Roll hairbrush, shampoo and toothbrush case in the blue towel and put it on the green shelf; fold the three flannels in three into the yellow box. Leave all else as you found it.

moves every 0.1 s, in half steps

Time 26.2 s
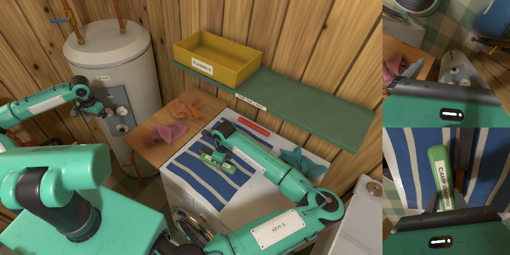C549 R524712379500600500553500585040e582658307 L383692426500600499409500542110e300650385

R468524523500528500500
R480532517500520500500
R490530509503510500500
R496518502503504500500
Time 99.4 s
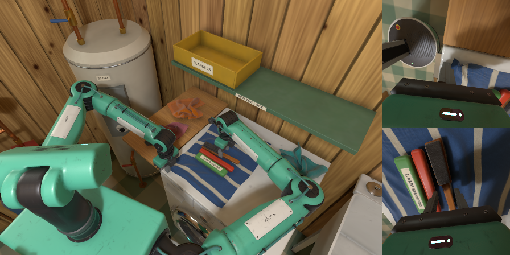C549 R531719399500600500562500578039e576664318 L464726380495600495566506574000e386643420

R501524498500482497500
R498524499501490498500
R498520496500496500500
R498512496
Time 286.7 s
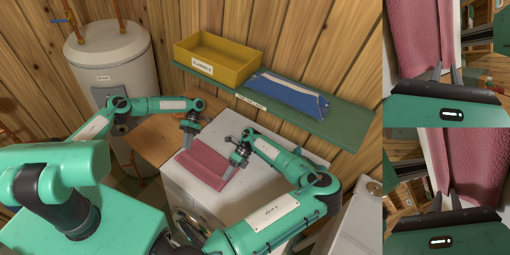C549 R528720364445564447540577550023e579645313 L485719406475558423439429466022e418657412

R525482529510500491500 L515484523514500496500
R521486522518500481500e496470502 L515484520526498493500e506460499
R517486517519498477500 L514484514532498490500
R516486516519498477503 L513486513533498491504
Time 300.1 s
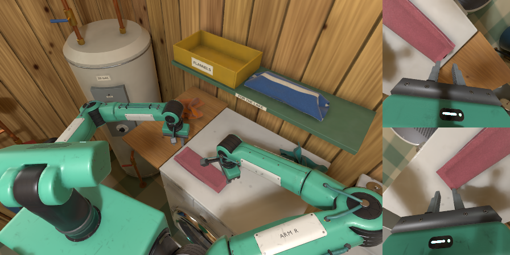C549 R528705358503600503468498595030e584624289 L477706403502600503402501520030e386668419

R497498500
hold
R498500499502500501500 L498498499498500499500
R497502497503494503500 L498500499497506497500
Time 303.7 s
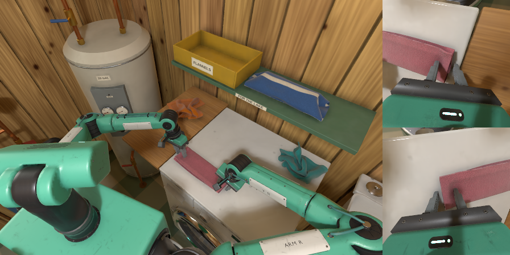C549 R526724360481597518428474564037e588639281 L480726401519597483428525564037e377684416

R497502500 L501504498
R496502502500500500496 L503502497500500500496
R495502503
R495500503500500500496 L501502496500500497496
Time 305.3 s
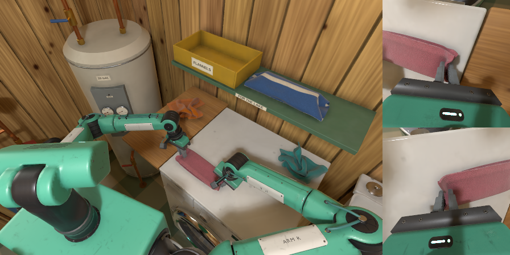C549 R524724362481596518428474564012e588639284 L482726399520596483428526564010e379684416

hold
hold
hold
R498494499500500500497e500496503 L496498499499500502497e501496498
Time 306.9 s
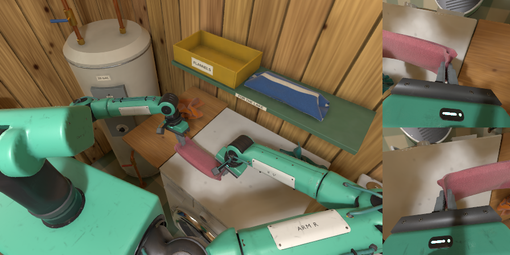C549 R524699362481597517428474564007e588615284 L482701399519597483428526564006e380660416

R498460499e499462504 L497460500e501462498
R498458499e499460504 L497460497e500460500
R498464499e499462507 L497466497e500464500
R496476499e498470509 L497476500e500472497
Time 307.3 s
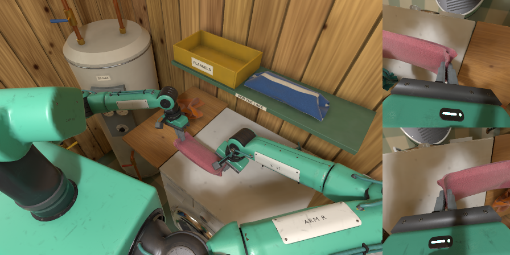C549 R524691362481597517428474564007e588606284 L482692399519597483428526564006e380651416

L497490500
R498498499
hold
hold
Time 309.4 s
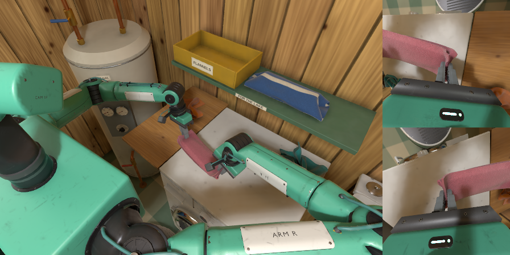C549 R521690358484597520439474575007e572604271 L486692401516597479439526575006e388650434

hold
hold
hold
hold
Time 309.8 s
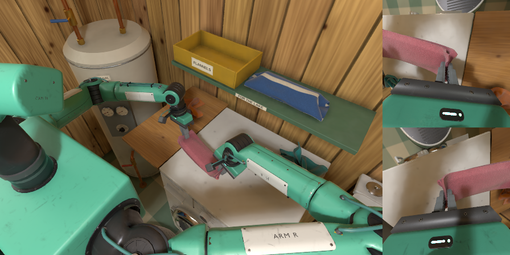C549 R521690357484597520439474575007e572604271 L487691401516597480439526575006e388649434

R497486510501498498500 L492486506501498498500
R495470522500496497500 L486470514504496498500
R493458533501494496500 L481456520504492498500
R492452540501492496500 L477450525504492498500
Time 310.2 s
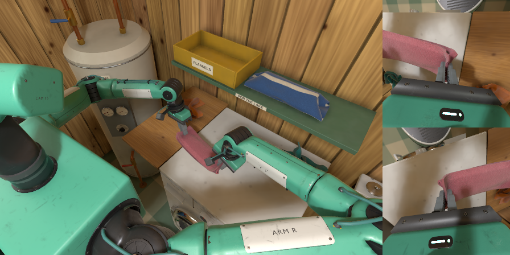C549 R521685362485597520436475573007e572602274 L485686404518597482437525573006e385647436

R491448542502492494500 L477448528504492498500
R491446542502492494500 L480446527504490498500
R494446542502492494500e490470541 L480446527505490497500
R492446540503492497500e489468535 L480446527505492497500
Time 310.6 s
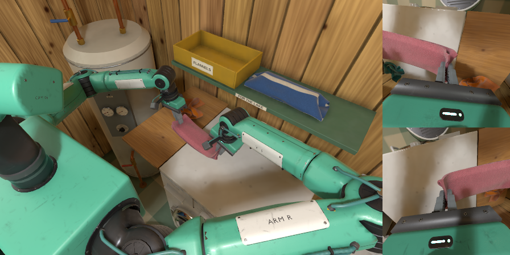C549 R520673371488597521431477568007e570596282 L480675410520597487432524569006e381641438

R490446541503492497500 L481444529504490498500
R491446542502492494500 L483446530506490499500
R492446540502494494500 L483444530507494498500
R492444538502498494500 L483444530507496498500
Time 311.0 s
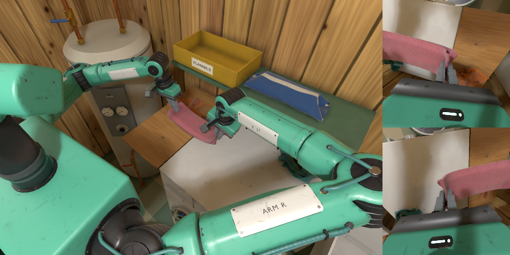C549 R518662381489597521427478564007e567590289 L477663417523597492428522566006e377635440

R489444535504500493500 L486444530507498498500
R487444534504500493500e482466532 L486444530507498498500e489466507
R489442535504500493500e480466530 L486442533e489464504
R487442534502500494500e482472532 L487442534504498498500
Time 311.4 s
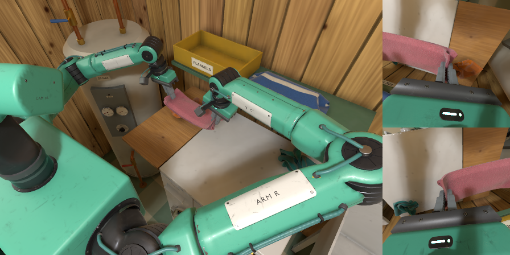C549 R516649389494597524426480564007e563582296 L474651424524597497428520566006e374627441

R489442532502500494500e480472530 L490442534507500498500
R490442534504500495500e479470529 L490442534507500498500
R489442532505500494500 L492442535507498498500
R490444534504500493500 L493444536507498498500
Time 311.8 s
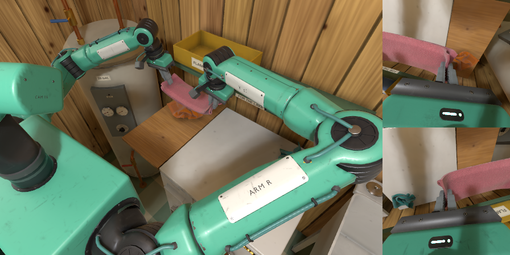C549 R514637396498597526425482564007e559575301 L472638432526597501428518566006e373621441

R492444538504500493500 L494444539507498498500
R494446539504502493500 L497446541507498498500
R498448540504502493506 L500448544510500498500
R501450543504500493500 L503450544510500498500
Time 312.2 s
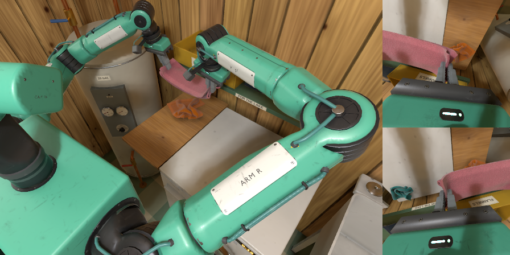C549 R513625405504596528425484564007e553570308 L472627442527596506428516567006e373614441

R504454548504500493500 L506452546510498498500
R507456550505502491500e467480540 L509456549510498498500
R512460551505502488500e465482539 L512458551510498498500
R515462551505500488500e467488540 L515460551511498496500
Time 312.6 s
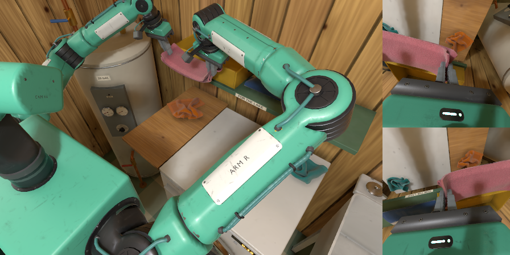C549 R514616417510595530425487564007e546566316 L474617453528595513427513567006e376609441

R519464552505500491500e470496543 L519464552511498496500
R523468553505502491500e471500541 L523470553510498498500
R531478554505502491500e473504542 L530478551510498498500
R536486553505500491500e474508541 L537484552511498496500
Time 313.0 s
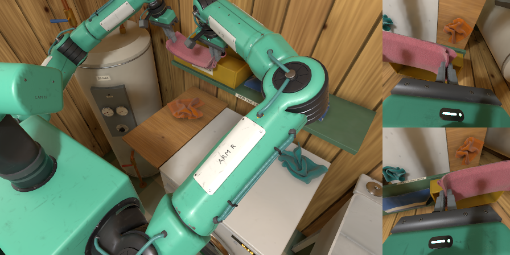C549 R520610429516593533424491565007e540565324 L479611466530593520427510567006e382604440

R542492550505500491500 L542490550511498496500
R544498547505500491500 L544498547508500496500
R545502546505500491500 L545502546508500496500
R544504547504502493500 L547504547508498496500
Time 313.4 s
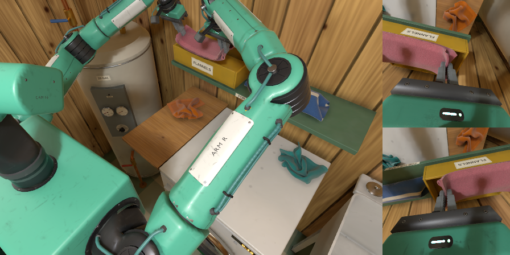C549 R529610441522591535424493565007e536568331 L488611477532591525426507567006e391602438

R543504546504502493500 L545506546508498496500e551488485
R543506546504500493500 L545508546508500496500
R543510546504500493500 L543510546507500498500
R542516543 L542516543506498499500
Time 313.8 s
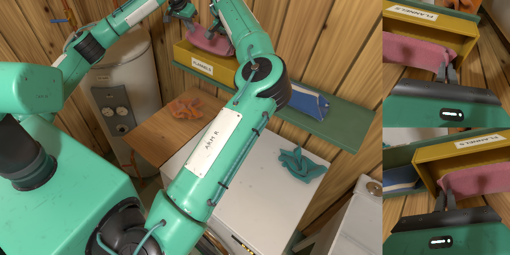C549 R539612452526589537424495565007e531573339 L498613489534589530426505567006e402600435

R541524542503500497500 L542524540506498499500
R536528538501500496500 L539530538
R525524526501500496500 L527526527503500500500
R514516514 L516516516
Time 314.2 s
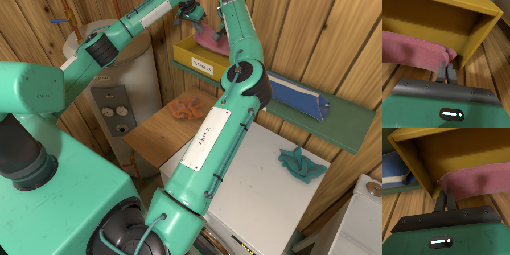C549 R547618461528589537424497565007e525581348 L506619498533589532426504567006e414600429

R506506502 L505506504
hold
hold
hold
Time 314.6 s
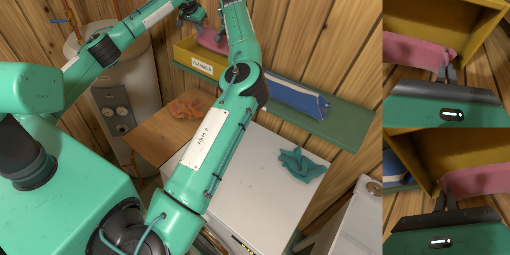C549 R548619462528588538424497565007e525582349 L507620499534588533426503567006e416600428

hold
hold
L498498493
L498498490
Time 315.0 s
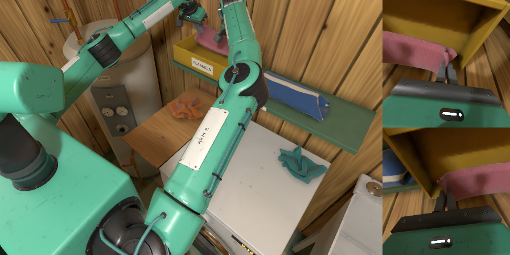C549 R548619462528588537424497565007e525582349 L507620499533588533426503567006e416600428

R499496494
R499498494
hold
hold
hold
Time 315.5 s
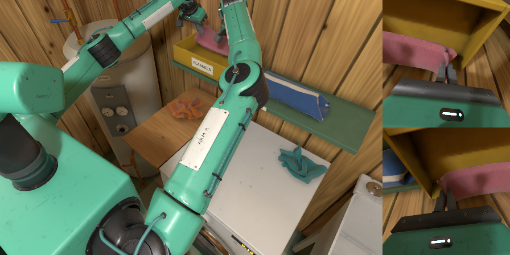C549 R548619462528588537424497565007e525582349 L507620498533588533426503567006e416600429

R501506496498502499500 L500506497
R501516496 L500516497502500501500
R503526497497500500500 L501526498500500503500
R505532497497500500500 L501532498499500504500
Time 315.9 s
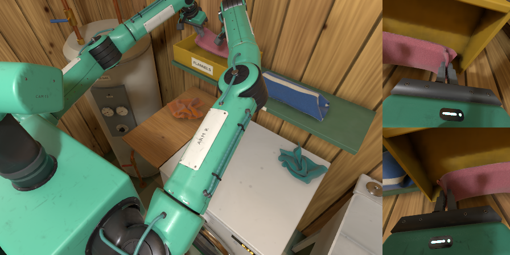C549 R549623462528589536425498566007e525584349 L508625499532589532426503567006e416602429

R503534497497502500500 L503534497
R503534497497502500500 L500534497500500503500
R500532497496500502500 L497532497499500504500
R499534494494500501500 L497534497499498504500
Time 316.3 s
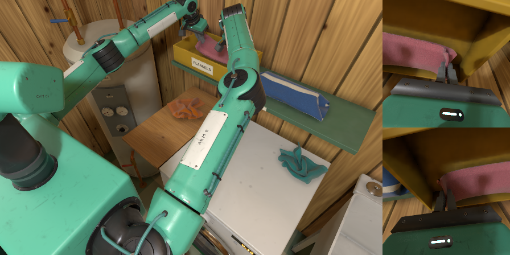C549 R549631463528590533425499566007e525588351 L508633499530590532426501567006e418605428

R499534494 L498534499499498504500
R501532496497500500500 L498532499
R501524496 L498524496499500502500
R498516496497500500500 L497516495499500502500
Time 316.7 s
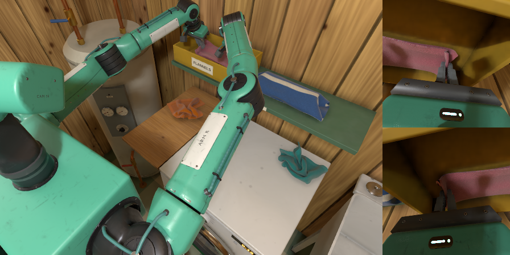C549 R550638463528591531425500566007e525592352 L508639500528591531425500566006e419608428

hold
R497500495 L495500493
hold
R499498494
hold
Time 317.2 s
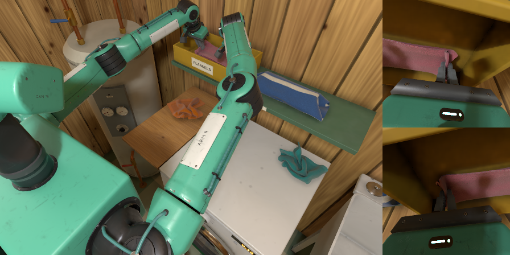C549 R550639463528591530425501566007e524592353 L508640499528591531425500566006e418609428

hold
L498496496
R498498493
hold
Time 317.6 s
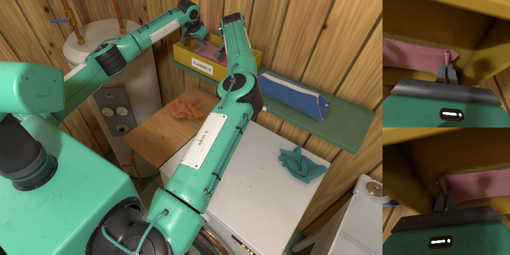C549 R550639462528591530425501566007e525592353 L508640499528591531425500566005e419609428

hold
L497498495
hold
R499498494500500500514 L495498496500500500515
R501498493502500501500 L491500498499500502500
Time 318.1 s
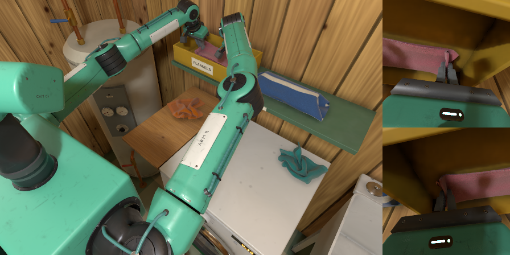C549 R550639462528591530425501566009e525592352 L508640499528591531425500567014e419609428

R502498491502500501523 L490500499500500503518
R502496491 L491496498
R502494491500500500508 L493494499500500500508
R503494490 L492496501
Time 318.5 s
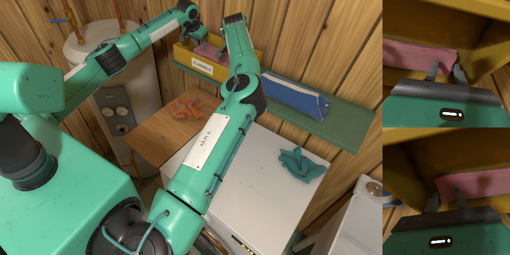C549 R551639462527591531425500566040e526592351 L507640500526592530425499567040e419608428

R502496491 L493496499
R502498494
hold
hold
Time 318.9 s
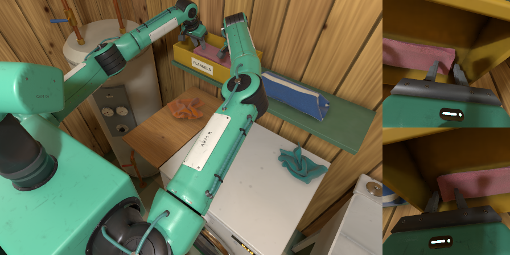C549 R551638461527591531425500567040e527591351 L506639501527592530425500566040e419608428

hold
R494484492 L492486491
R492470488 L489472488e494484498
R488458483 L484458484
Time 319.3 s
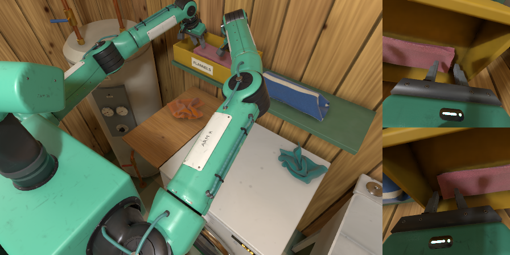C549 R550634460527591531425500566040e527589350 L505636500527592530425500566040e417607429

R484452479 L481450479501498498500
R482448477 L481450476
R481452476 L479452478500500500500
R481454476 L481452476
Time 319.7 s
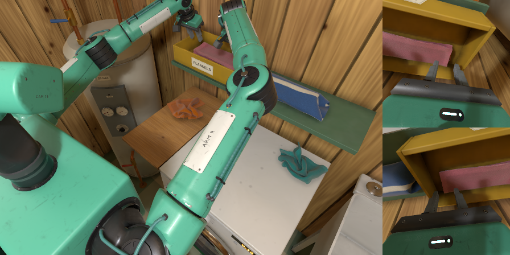C549 R546624456527591531425500566040e529583346 L501625496527591531425500566040e411603431

R481454473 L479452472
R478454474e495472491 L477454471
R478456474 L476456472
R482468477 L482466477
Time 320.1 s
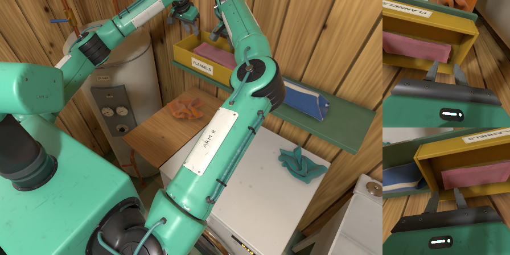C549 R542614451527591531425500566040e530575341 L497616490527591531425500566040e405600433

R487480484 L487478484
R494490492
hold
hold
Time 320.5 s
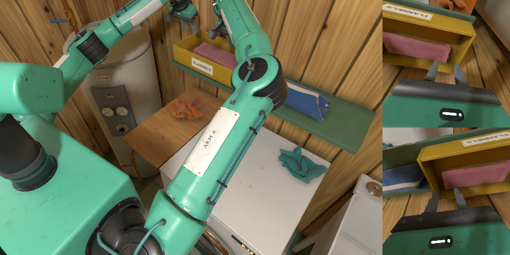C549 R541613450527591531425500566040e530574340 L496614489527591531425500566040e404599434

L499498494
hold
hold
R487498479499502502500 L483498480500504503500e483502504
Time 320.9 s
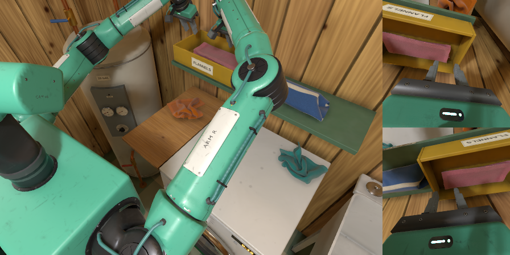C549 R541613449527591531425500566040e530573340 L496614489527591530425500566040e404599434

R472500459498506506500 L465498461499508504500e464506515
R459498440499508510500 L451496443499512507500e449510517
R451498431501510511500 L443496431498516509500
R451498425500512513500 L438496428498516509500
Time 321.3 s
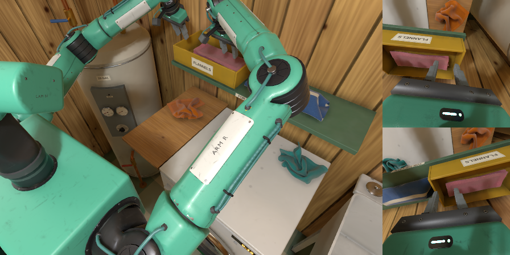C549 R532613436522593529430495571040e537569331 L485614476525593527432496573040e392601438

R452500423498512514500 L438498428498518512500
R452502423498514514500 L439500429497520513500
R454504420498514514500e524486452 L443500431497522513496e454494506
R458504419497516519500 L449498439497524513500e455478501
